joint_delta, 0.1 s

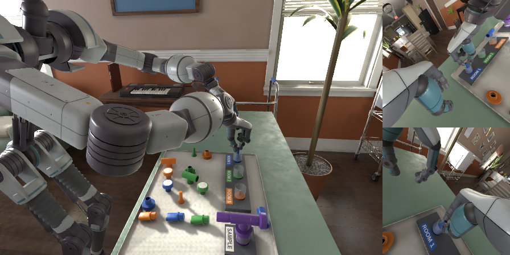R joints 93 19 -90 87 46 -52 45, 774 146 95, 2 2 -100, 82 57 3, 0, tips 21 44 153, 24 71 155, 9 56 79. L joints 67 62 -54 110 56 -57 24, 706 300 148, 0 1 -100, -94 35 1, 35, tips 22 -30 153, 30 -86 154, 6 -86 154. Torso joints 485. Base. Camera 702 -713 592, -14 89 -43, 99 14 -3

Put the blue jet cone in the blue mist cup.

R498500500499497501500500t501509497i501490497m500499500 L500500500500500500500499t500500500i500500500m500499500 B500500500
